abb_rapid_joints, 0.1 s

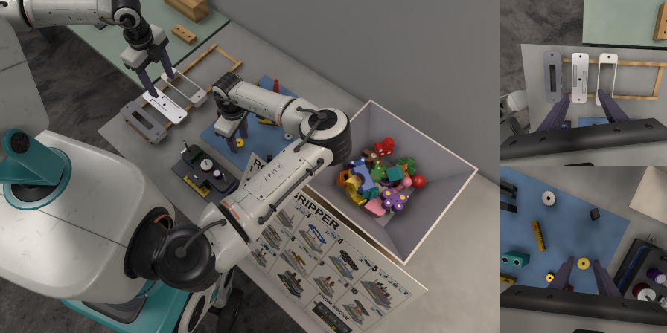R joints 90 29 -111 98 -93 69 -13, 447 -121 18, 0 0 -100, -99 14 0, 48. L joints 104 29 -110 89 -77 77 -44, 500 139 132, 0 0 -100, 98 -18 0, 70. Torso joints 365. Base. Camera 17 -390 900, 37 21 -90, 36 -93 -7
T_ROB_R: MoveAbsJ [90.2,29.2,-111.0,97.9,-92.6,69.4,-12.9], vmax, fine, tool0;
T_ROB_R: g_MoveTo 48.5;
T_ROB_L: MoveAbsJ [104.1,29.0,-109.8,89.4,-77.2,77.5,-43.6], vmax, fine, tool0;
T_ROB_L: g_MoveTo 69.9;
Set_torso [364.9];
Set_base [0.0,0.0,0.0];

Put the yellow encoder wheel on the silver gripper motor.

T_ROB_R: g_MoveTo 8.5;
